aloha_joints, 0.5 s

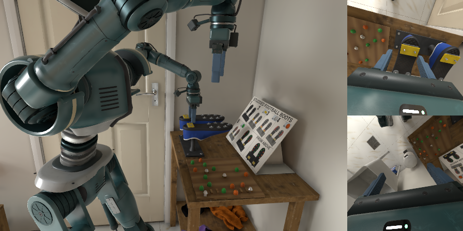R joints 129 2 -97 71 128 -97 69, 413 52 487, 0 0 -100, 0 100 0, 110. L joints 55 111 -73 122 91 -70 35, 259 482 199, 1 0 -100, -38 92 0, 66. Torso joints 437. Base. Camera 475 -613 583, -26 91 -32, 96 28 2
[0.958, 1.931, -1.277, 2.130, 1.595, -1.214, 0.619, 0.60, 2.246, 0.032, -1.699, 1.241, 2.243, -1.699, 1.209, 1.00, 0.437, 0.000, 0.000, 0.000]

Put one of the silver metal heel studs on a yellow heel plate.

[0.937, 1.634, -1.133, 2.187, 1.491, -1.380, 0.946, 0.25, 2.247, 0.032, -1.698, 1.242, 2.243, -1.698, 1.209, 1.00, 0.437, 0.000, 0.000, 0.000]
